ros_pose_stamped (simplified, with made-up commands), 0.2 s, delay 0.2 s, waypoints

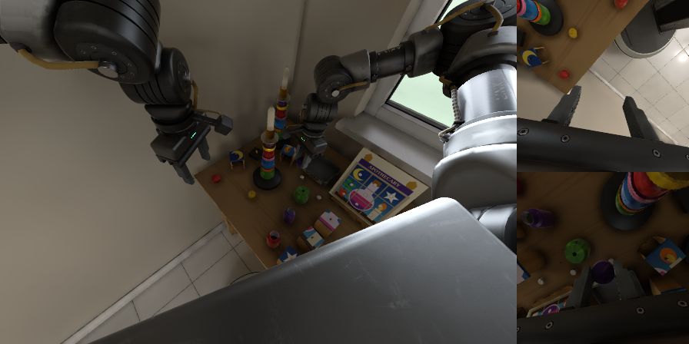R 456 -310 147, -4 8 -100, 100 8 -3, 32. L 411 17 317, 0 0 -100, -76 65 0, 63. Base. Head -20 54. Camera 118 -25 660, 55 -20 -81, -34 -94 0
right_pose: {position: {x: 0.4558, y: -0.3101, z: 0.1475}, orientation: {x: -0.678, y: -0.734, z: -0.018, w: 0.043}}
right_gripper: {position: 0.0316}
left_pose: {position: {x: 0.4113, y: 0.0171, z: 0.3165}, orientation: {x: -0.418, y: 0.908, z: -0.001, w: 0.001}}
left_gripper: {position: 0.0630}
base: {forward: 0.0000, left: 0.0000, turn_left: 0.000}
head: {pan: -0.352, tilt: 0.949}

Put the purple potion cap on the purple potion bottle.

right_pose: {position: {x: 0.4027, y: -0.2735, z: 0.1516}, orientation: {x: -0.524, y: -0.848, z: -0.018, w: 0.078}}
right_gripper: {position: 0.0012}
left_pose: {position: {x: 0.4112, y: 0.0167, z: 0.3174}, orientation: {x: -0.418, y: 0.908, z: -0.001, w: 0.001}}
base: {forward: 0.0000, left: 0.0000, turn_left: 0.001}
head: {pan: -0.350, tilt: 0.949}
